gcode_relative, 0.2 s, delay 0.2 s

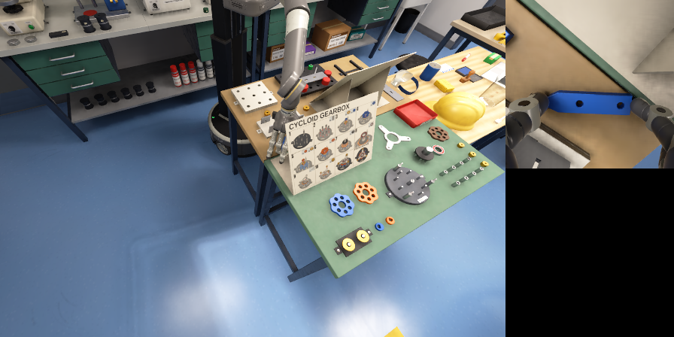R 627 -490 843, 9 1 -100, 16 -99 1, 96, tips 0 -60 176, 30 107 170, 0 59 178, -30 110 169. Base. Camera 852 -1098 1588, -29 45 -84, 81 59 4

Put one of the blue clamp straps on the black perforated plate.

G91 G1 X0.0 Y0.0 Z0.8 A0.0 B0.0 C0.0 S100.4
M100 (ring) 0.0 1.1 -0.5
